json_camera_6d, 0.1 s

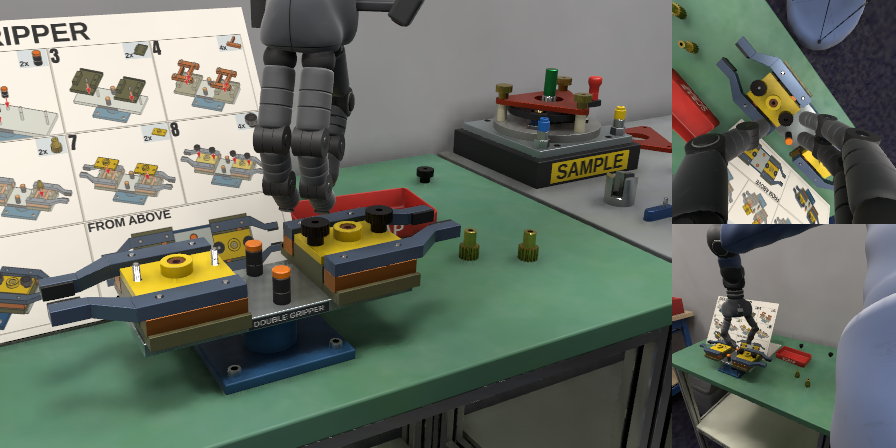R -17 -41 649, 0 92 39, -27 37 -89, 37, tips 0 -31 177, 15 29 178, -15 29 179. Camera 362, 0 -93 -38
{"arm": {"position": [-0.017, -0.041, 0.649], "rotation": [0.963, 0.103, -0.249, -0.270, 0.375, -0.887], "gripper": 0.037, "thumb": [0.000, -0.031, 0.177], "index": [0.015, 0.029, 0.178], "middle": [-0.015, 0.029, 0.179]}}

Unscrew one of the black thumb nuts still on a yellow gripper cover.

{"arm": {"position": [-0.017, -0.040, 0.650], "rotation": [0.963, 0.103, -0.249, -0.269, 0.373, -0.888], "gripper": 0.032, "thumb": [0.000, -0.026, 0.176], "index": [0.015, 0.025, 0.178], "middle": [-0.015, 0.023, 0.178]}}
